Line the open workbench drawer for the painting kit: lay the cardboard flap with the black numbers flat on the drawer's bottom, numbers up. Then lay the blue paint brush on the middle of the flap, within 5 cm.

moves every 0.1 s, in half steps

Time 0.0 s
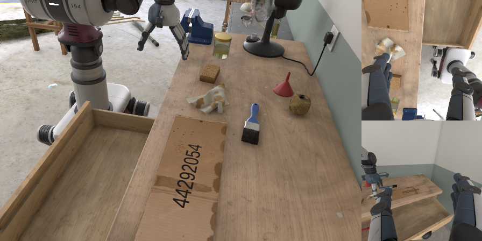C539 R393539443579507440441484421126t500425645i523574647m500574647r477574647e279529519 L493599466500600500402500519126t500576645i523426647m500426647r477426647e437500505

hold
Lt500492504i500504502m500504502r500504502
Lt500462511i500514506m500514506r500514506
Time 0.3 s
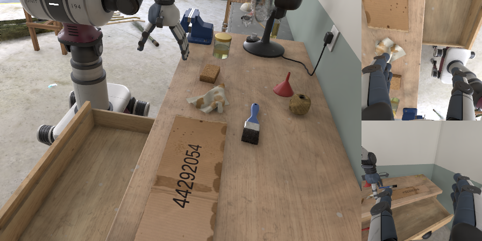C539 R393539443579507440441484421126t500425645i523574647m500574647r477574647e279529519 L494599466500600500402500519126t500576645i523426647m500426647r477426647e437500505

Lt500429507i500537510m500537510r500537510
Lt500404490i500558507m500558507r500558507
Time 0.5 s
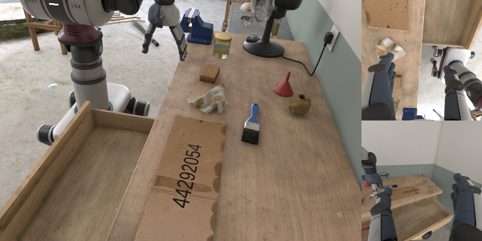C539 R393539443579507440441484421126t500425645i523574647m500574647r477574647e279529519 L494599466500600500402500519093t500549654i523439652m500439652r477439652e437500505

Lt500412476i500546504m500546504r500546504
hold
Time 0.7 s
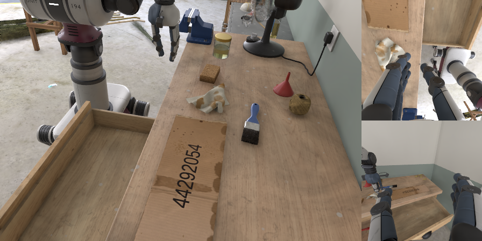C539 R393539443579507440441484421126t500425645i523574647m500574647r477574647e279529519 L494599466500600500402500519001t500493649i523475657m500475657r477475657e437500505

L500500500
Lt500480486i500506500m500513499r500506500
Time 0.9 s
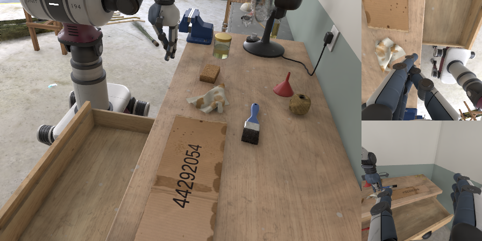C539 R393539443579507440441484421126t500425645i523574647m500574647r477574647e279529519 L494599466500600500402500519000t500478643i523483656m500468657r477483656e437500505

Lt500486489i500507499m500516500r500507499
L501500497m500516500
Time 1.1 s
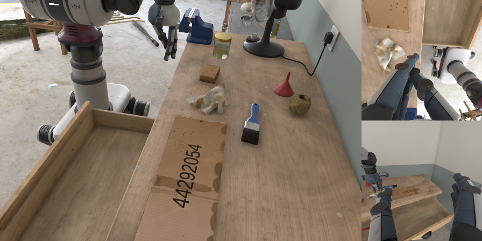C539 R393539443579507440441484421126t500425645i523574647m500574647r477574647e279529520 L494599466500600500402500519000t500477642i523486656m500466658r477486656e437500505

L504504485498504497500t500487489i500505499r500505499
L509510464493510493500t500485486m500513500
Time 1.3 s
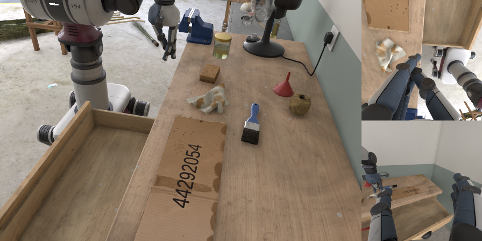C539 R393539443579507440441484421126t500425645i523574647m500574647r477574647e279529520 L494599466500600500402500520000t500479643i523489655m500467658r477489655e437500504

L513518438488516489500
L515524412483522485500t500483484m500511500e517508469
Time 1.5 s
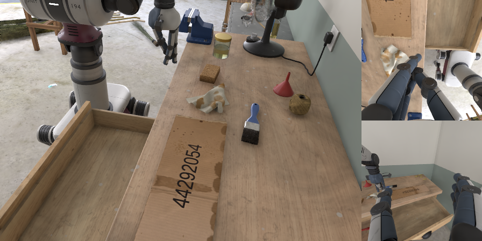C539 R393539443579507439441484421126t500425645i523574647m500574647r477574647e279529520 L495601459504600495403505526000t500480643i523491655m500467658r477491655e439500502

L514528390479528483500m500510500e520512459
L509532369474530479500t500483484e526516453
